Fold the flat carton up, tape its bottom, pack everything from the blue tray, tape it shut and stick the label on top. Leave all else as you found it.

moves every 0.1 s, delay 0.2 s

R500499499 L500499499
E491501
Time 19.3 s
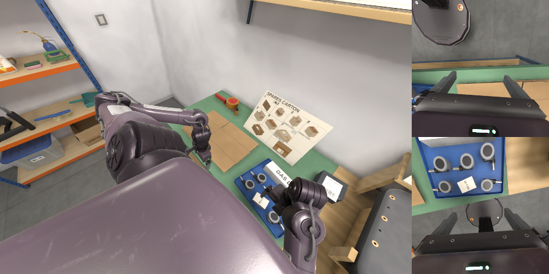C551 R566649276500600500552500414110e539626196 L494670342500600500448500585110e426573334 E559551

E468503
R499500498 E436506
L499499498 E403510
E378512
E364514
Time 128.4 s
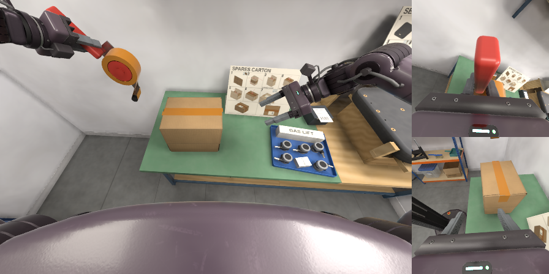C557 R552596335423564501501500600080e627545259 L412555370532557576588453499022e370543250 E500557

B522537446
B525542438
B527546432
B529548428
B530548427
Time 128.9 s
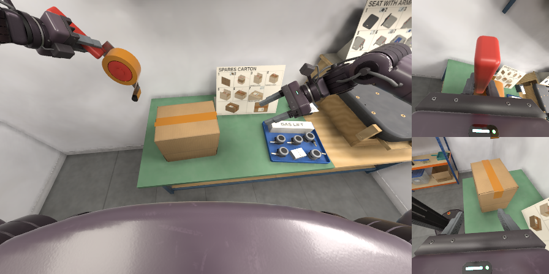C557 R552596335423564501501500600080e627545260 L412556371532557576588452499022e370543251 E500557

B529547429
B527545433
B525541439
B521535447
B516528457
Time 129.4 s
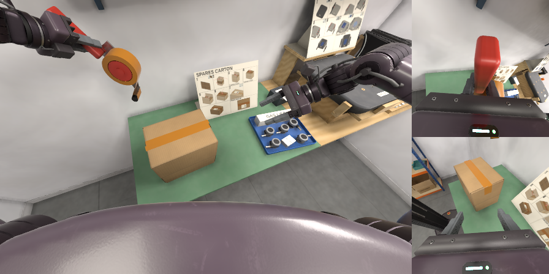C557 R552596335423564501501500600080e628545259 L413556370532557576588452499022e371543250 E500557

B511520470
L503496496501500500500 B507512483
hold
hold
L502498497
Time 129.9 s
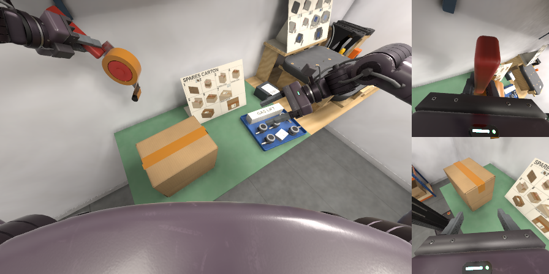C557 R553596334423564501501500600080e628545258 L413556370532557576588453499022e371543249 E500557

hold
hold
hold
hold
hold
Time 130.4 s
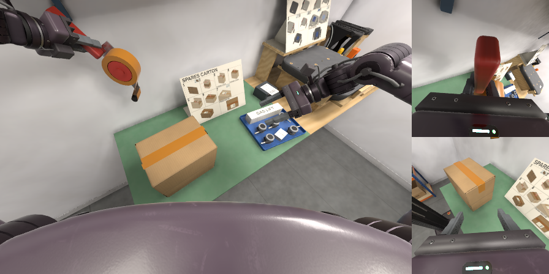C557 R552596335423564501501500600080e627545259 L412556370531556576588453498022e370543250 E500557

hold
L498510496496496495500
L495523495491491490500
L492535495487486486500
L490541494484483483500
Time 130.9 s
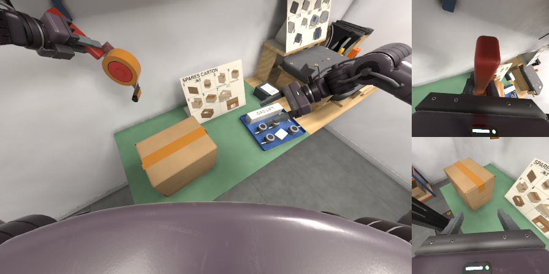C557 R552596335423564501501500600080e627545259 L412558370531558576587451502022e370543250 E500557

L489544492482481481500
L490543491481480480500
L491542491481480480500
L493541492481481479500
L492540492481480479500
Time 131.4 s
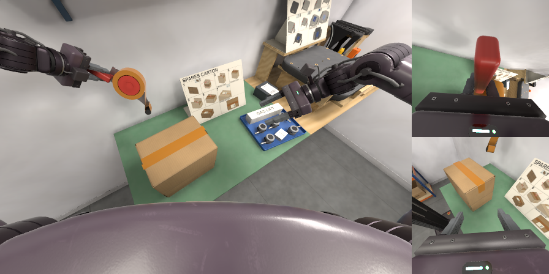C557 R552596335423564501501500600080e627545259 L406581367528570565560434545022e370546249 E500557

L492539492481480480500
L493539492481480480500
L493539492481480480500e504502513
L493540492481481480500e504502515
L493540493482481479500
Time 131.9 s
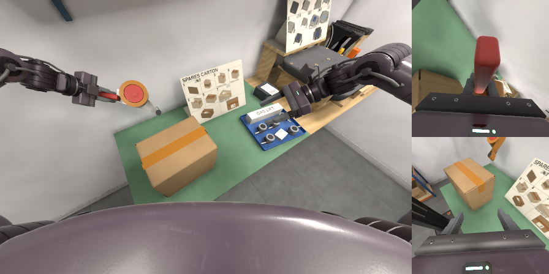C557 R552596335423564501501500600080e627545259 L402605363535580549509445583022e371548254 E500557

L493544492481480479500
L493547493482481481500
L498552497485484484500
L503557500489488488500
L509559503494493493500
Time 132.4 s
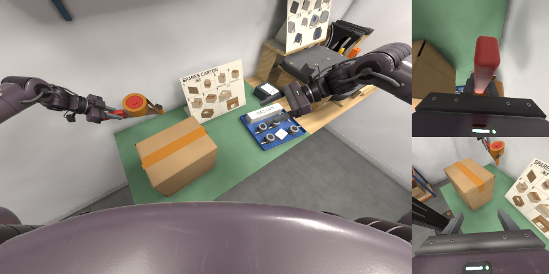C557 R552595335423564501501500600080e628545259 L398630360550579535461484591022e374552262 E500557

L513557506499497497500
L514552506501500499500
L512544505
L508534503
L505525501
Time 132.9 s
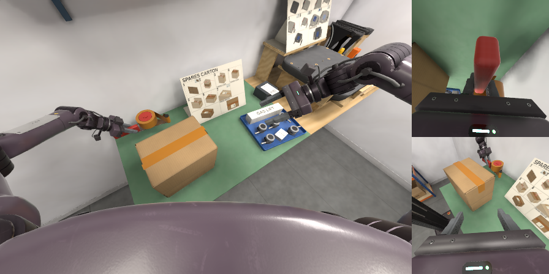C557 R552595335423564501501500600080e628545258 L402663362555577532448501586022e382567275 E500557

L502519500
L501516500
L501510499
L501504499501500500538
L501500499
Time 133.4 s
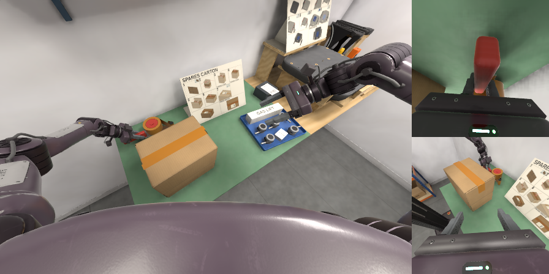C557 R552595335423564501501500600080e628545258 L404679364555577532449501586022e391577281 E500557

hold
hold
hold
hold
hold
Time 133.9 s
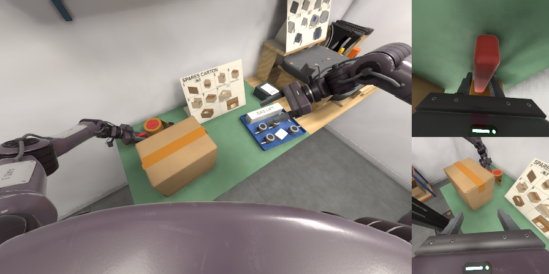C557 R552595335423564501501500600080e627545259 L404680364555577533449500586045e391579281 E500557

hold
L500499498
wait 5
L500499499
hold
hold
L495486495
